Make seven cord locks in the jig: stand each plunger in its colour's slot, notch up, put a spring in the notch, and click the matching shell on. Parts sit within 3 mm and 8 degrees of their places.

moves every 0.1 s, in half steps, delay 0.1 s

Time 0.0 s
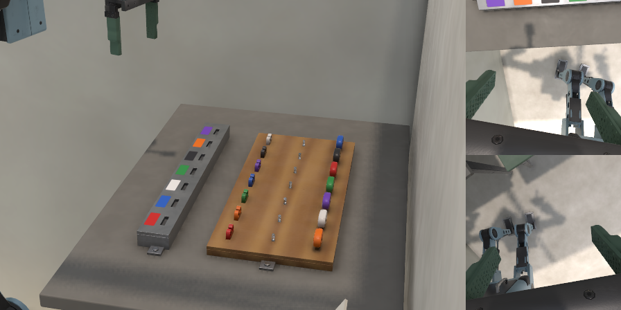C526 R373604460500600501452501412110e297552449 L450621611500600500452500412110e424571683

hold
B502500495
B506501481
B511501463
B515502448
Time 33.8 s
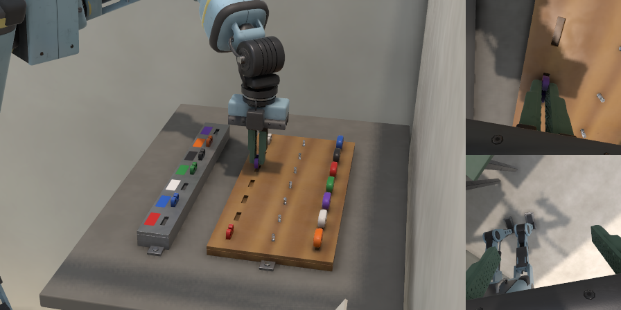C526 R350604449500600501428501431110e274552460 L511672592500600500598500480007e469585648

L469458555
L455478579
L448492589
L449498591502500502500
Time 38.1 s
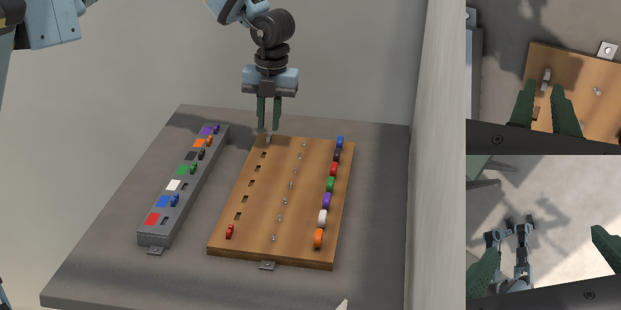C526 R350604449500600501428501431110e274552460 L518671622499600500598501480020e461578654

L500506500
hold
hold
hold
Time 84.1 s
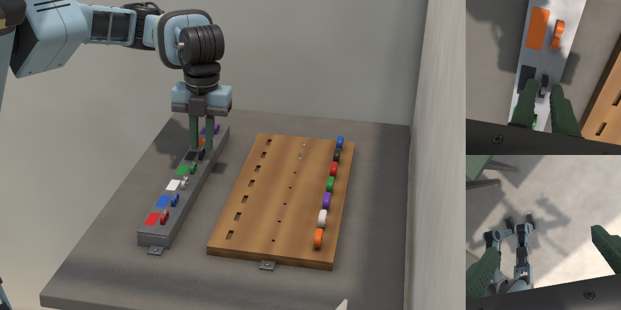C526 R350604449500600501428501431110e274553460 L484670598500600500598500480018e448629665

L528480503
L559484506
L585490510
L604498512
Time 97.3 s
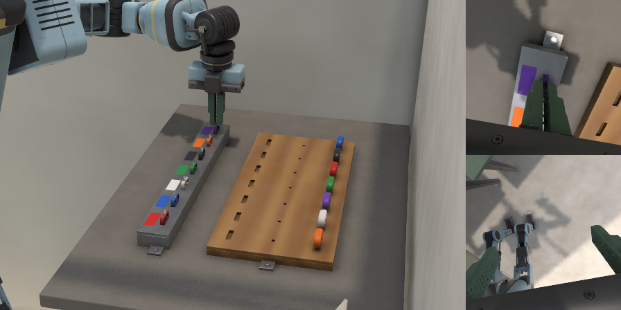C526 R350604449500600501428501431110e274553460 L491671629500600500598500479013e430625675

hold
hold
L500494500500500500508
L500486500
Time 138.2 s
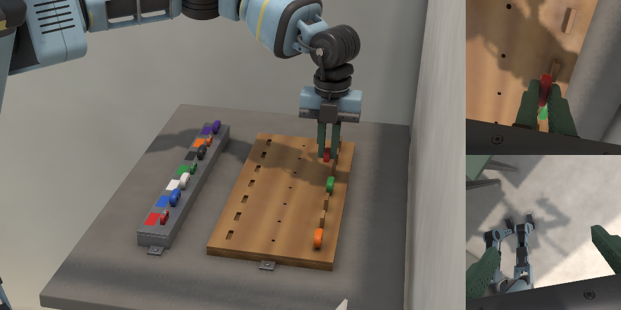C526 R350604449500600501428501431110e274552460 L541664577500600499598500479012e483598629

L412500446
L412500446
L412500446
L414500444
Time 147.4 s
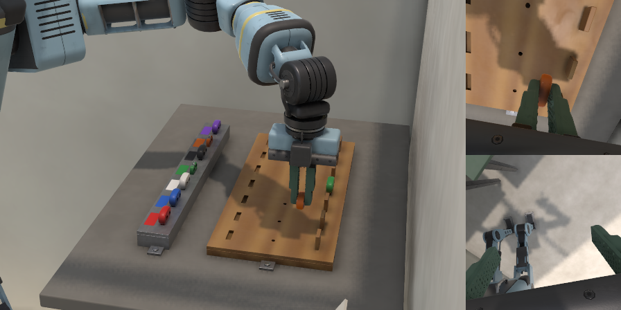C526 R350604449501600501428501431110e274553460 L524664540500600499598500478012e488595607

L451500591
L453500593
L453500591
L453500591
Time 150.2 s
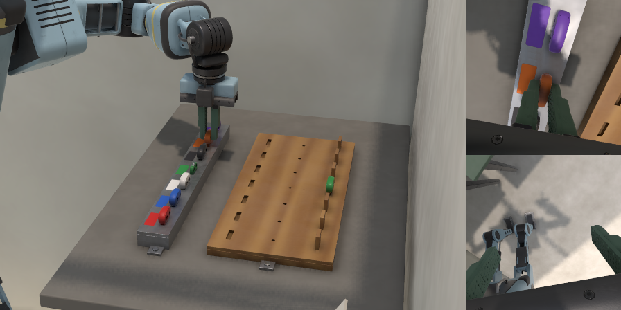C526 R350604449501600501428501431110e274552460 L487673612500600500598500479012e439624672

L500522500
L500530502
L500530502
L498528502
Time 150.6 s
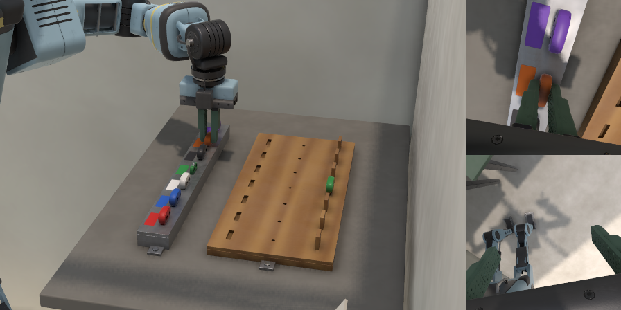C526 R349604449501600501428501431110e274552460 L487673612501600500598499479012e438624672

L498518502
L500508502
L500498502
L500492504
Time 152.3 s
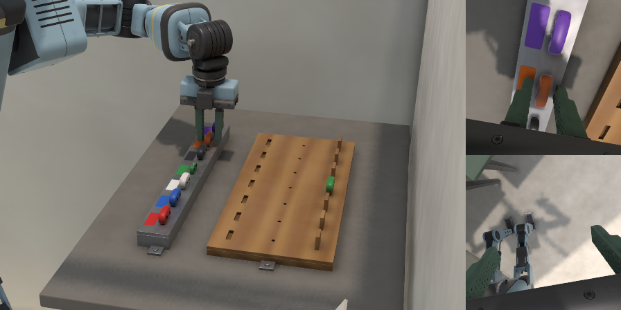C526 R350604449500600501428501431110e274552460 L487673612499600500598501479026e438624672

L504466496
L528466477
L554476459
L573488443
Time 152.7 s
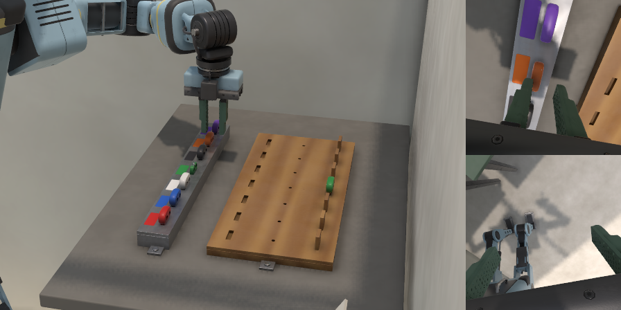C526 R350604449501600501428501431110e274552460 L493666608500600500598501479026e446621669

L580498436498500500500
L584500434
L584500434
L584500434
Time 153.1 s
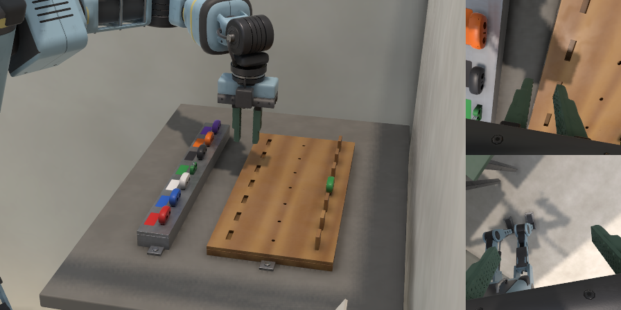C526 R350604449500600501428501431110e274552460 L510666594499600500598501479026e465611656

L584500436500502498500
L584500436
L584502434e557460408
L584502434e551474403
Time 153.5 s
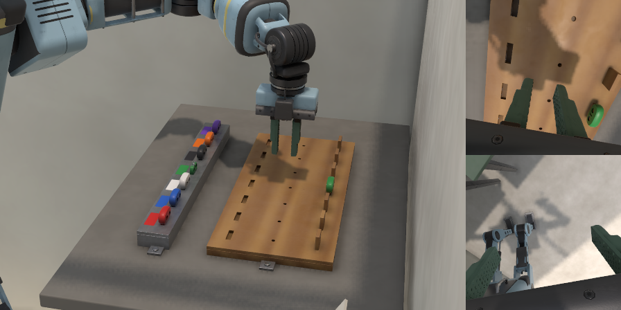C526 R350604449500600501428501431110e274553460 L531666578499600500598501479026e479599637

L580502436e544484399
L571502445
L554506459
L530510479
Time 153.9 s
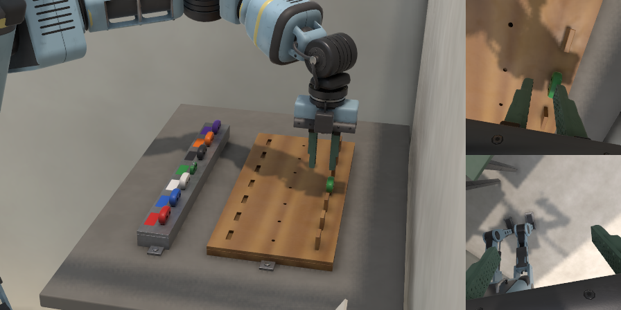C526 R350604449500600501428501431110e274552460 L544666566499600499598501479026e486597617

L510514495
L500512502
L500506500
L500504500
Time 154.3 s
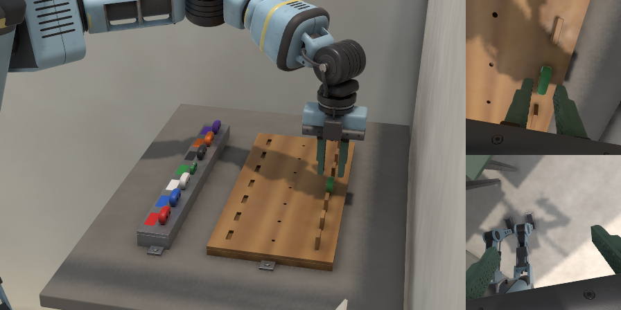C526 R350604449500600501428501431110e274552460 L545668566499600499598500479026e487597615

hold
hold
hold
L500512500
L500526500
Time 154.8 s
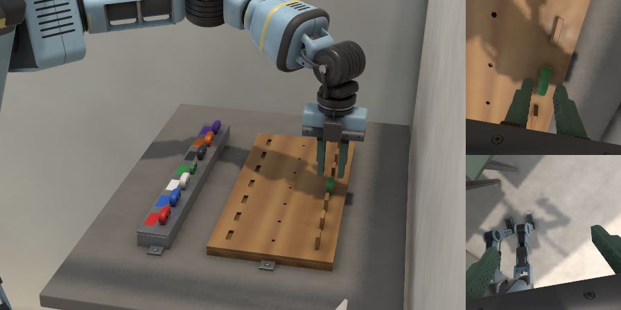C526 R350604449500600501428501431110e274552460 L545670566499600499598500479026e487598615

L500528500
L500522500
L500512502
L500506502
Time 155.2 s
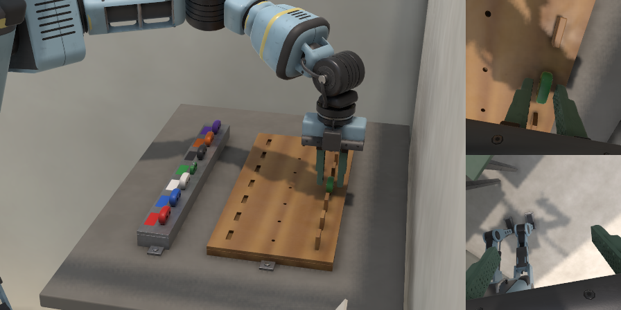C526 R350604449500600501428501431110e274552460 L544674566499600499598501479026e487599614

hold
hold
L500500500498500500474
hold
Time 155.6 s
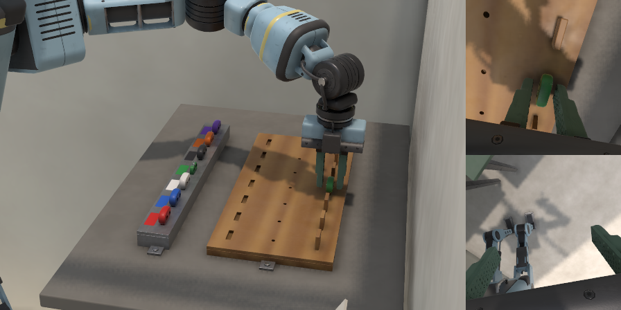C526 R350604449500600501428501431110e274552460 L545675567499600499598500479024e487599615

hold
hold
hold
L500490500
L500480500
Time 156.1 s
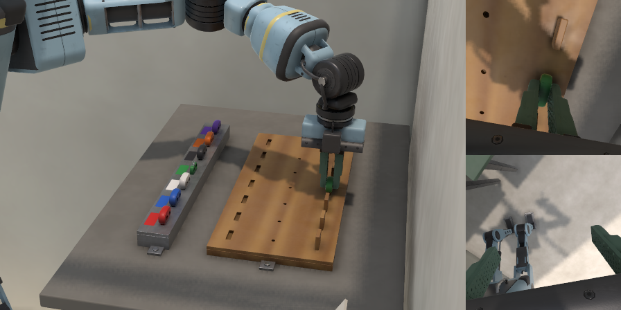C526 R350604449500600501428501431110e274552460 L545673567499600498598500479012e487599615

L500468500
L496460500
L472462505
L445470511
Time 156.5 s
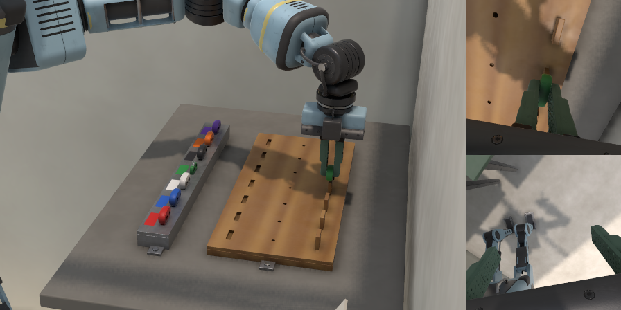C526 R350604449500600501428501431110e274552460 L541666567500600498598500479012e486596619

L421484518e477504575
L409494519
L406498521
L404500521
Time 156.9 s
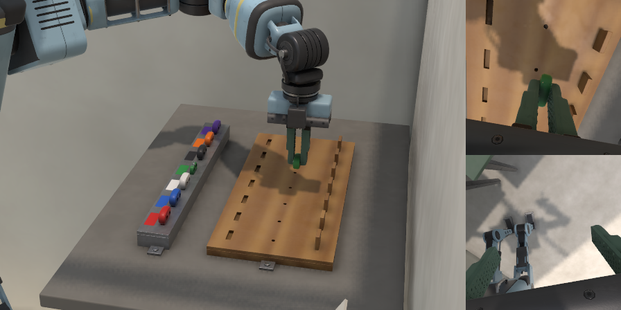C526 R350604449500600501428501431110e274552460 L524664571500600499598499478012e480598635

L404502521
L405500519
L405500519502500502500
L404500521
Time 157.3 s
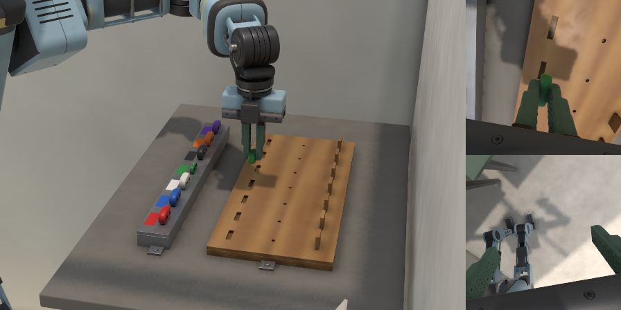C526 R350604449500600501428501431110e274552460 L503664576500600499598500478012e473604647

L404500521
L408500521
L423502518
L441504512
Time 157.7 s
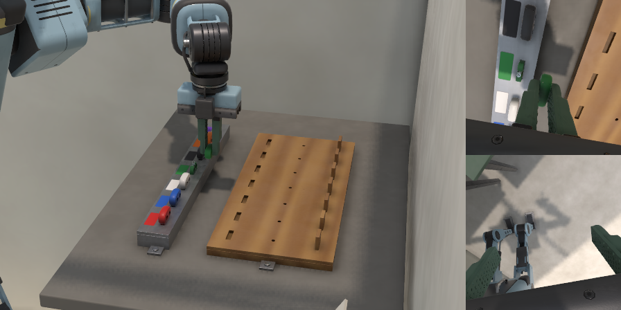C526 R350604449500600501428501431110e274552460 L483664581500600500598500478012e465611656

L468510505
L490516503
L500512500
L500506500
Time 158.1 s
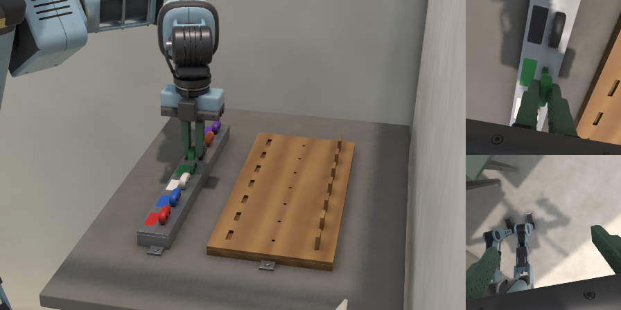C526 R350604449500600501428501431110e274552460 L480667582499600500598501478012e464612657

hold
hold
hold
L502504500
L502510502
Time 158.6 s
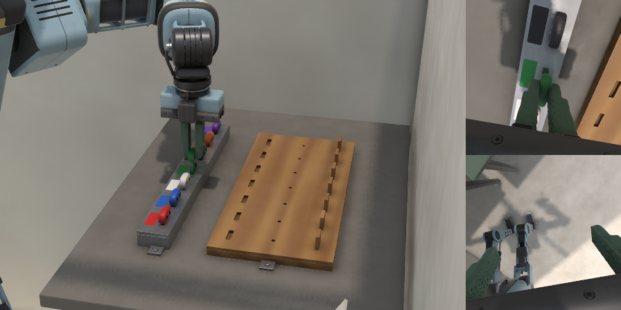C526 R350604449500600501428501431110e274552460 L480667582500600500598500478012e464612657

L500514502
L500516500
L500518500
L500520500
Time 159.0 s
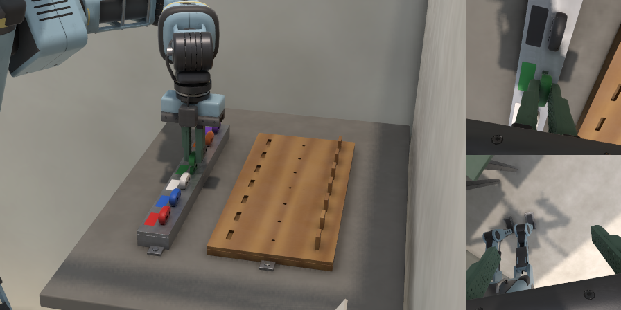C526 R350604449500600501428501431110e274552460 L480670582500600500598500478012e464612657

L500522500
L500524500
L500524500
L500528502
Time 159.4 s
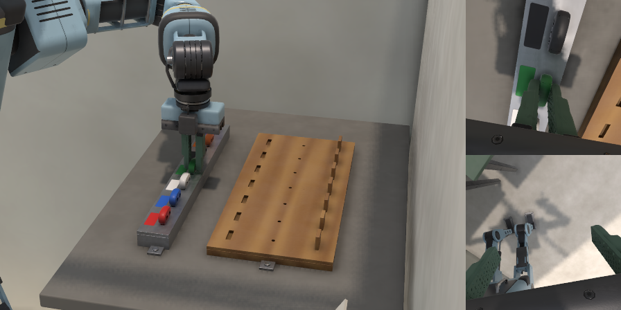C526 R350604449501600501428501431110e274552460 L480673582500600500598500478012e464612657

L500530502
L500528502
L500518502e502494500
L500508502
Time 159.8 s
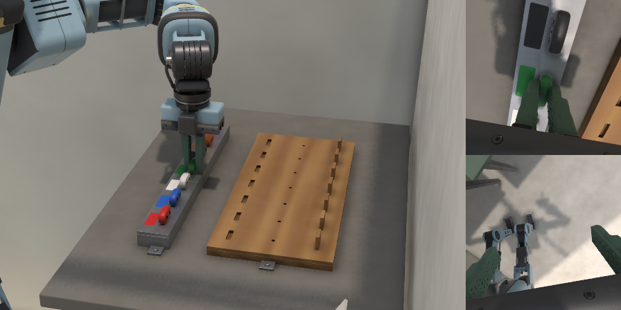C526 R350604449500600501428501431110e274552460 L480673582500600500598500478012e464611657

L500498502
L500492502
L500490502
hold
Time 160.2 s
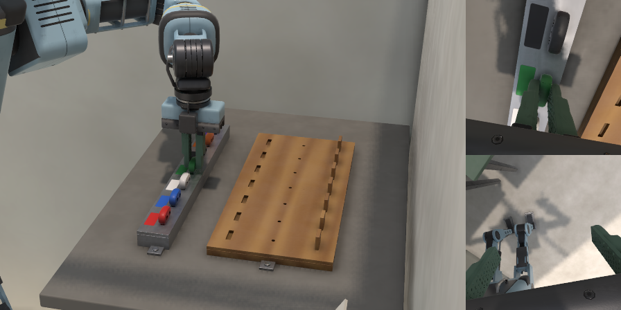C526 R350604449501600501428501431110e274553460 L480672582499600500598500478012e464611657

hold
hold
L500504500
L500510498
hold
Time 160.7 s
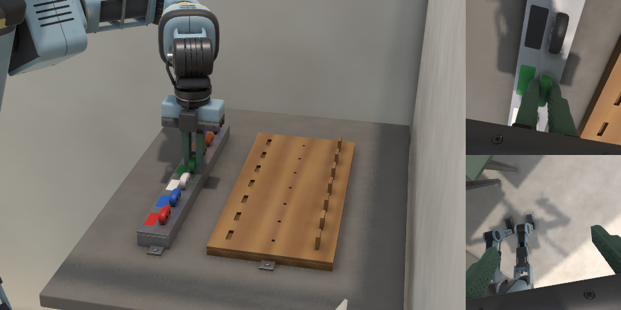C526 R350604449500600501428501431110e274552460 L480672582500600500598500478012e464611657

L500504500500500500514
L500502500
hold
hold
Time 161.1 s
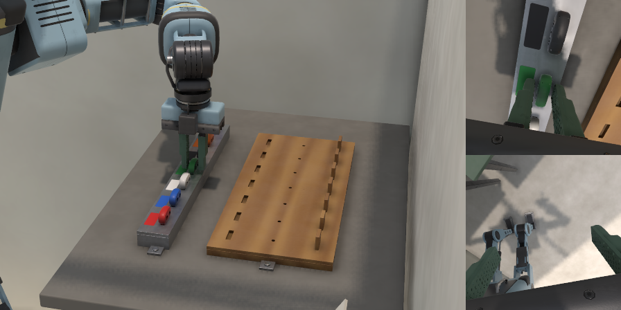C526 R350604449500600501428501431110e274552460 L480673582500600500598500478026e464611657

L500498500
L500480500
L500460500
L500438500
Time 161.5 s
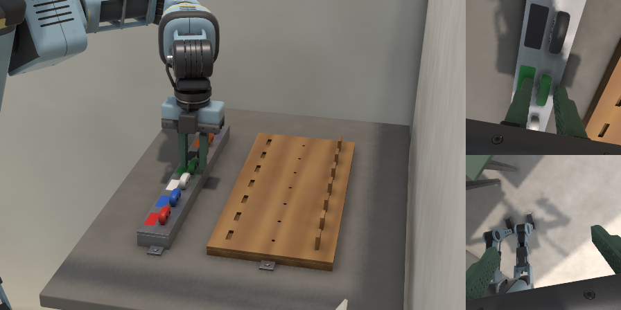C526 R350604449500600501428501431110e274552460 L480670582500600500598500478026e464611657

L500422498
L500408498
L500406500
L500424500
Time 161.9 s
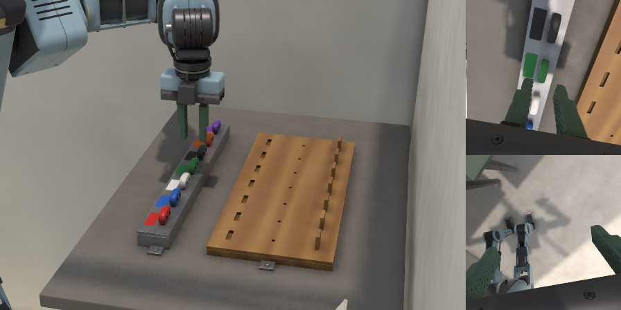C526 R350604449500600501428501431110e274552460 L480653582500600500598500478026e465610656

L500448500
L502474500500498502500
L502492500
L500500500500500500500
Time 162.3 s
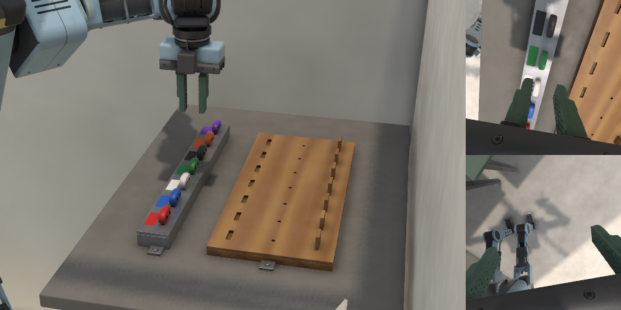C526 R350604449500600501428501431110e274552460 L480643582499600500598501479026e466609655

hold
hold
hold
hold
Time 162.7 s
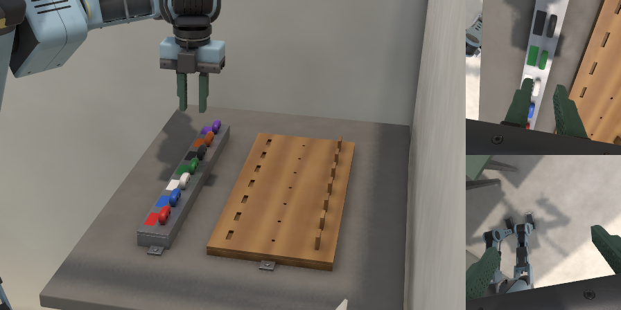C526 R350604449500600501428501431110e274552460 L480643582500600500598500478026e466609655

hold
hold
hold
hold
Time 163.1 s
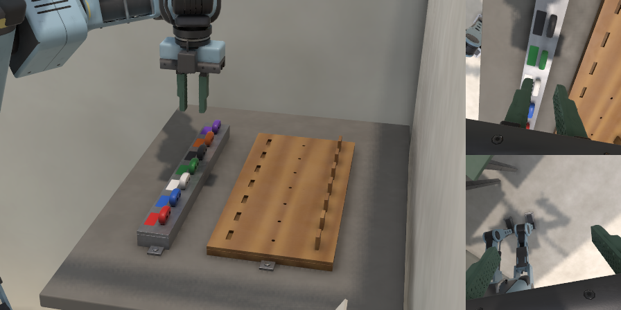C526 R350604449500600501428501431110e274552460 L480643582500600500598500478026e466609655

hold
hold
hold
hold
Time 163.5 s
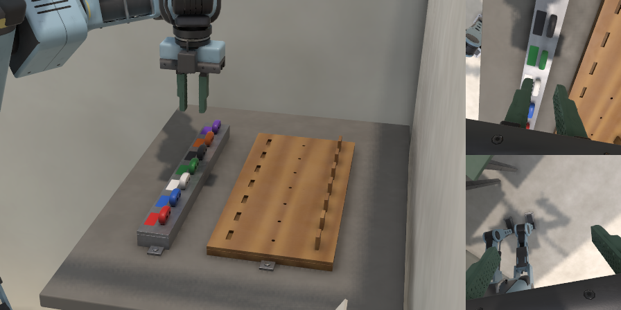C526 R350604449500600501428501431110e274552460 L480643582500600500598500478026e466609655

done
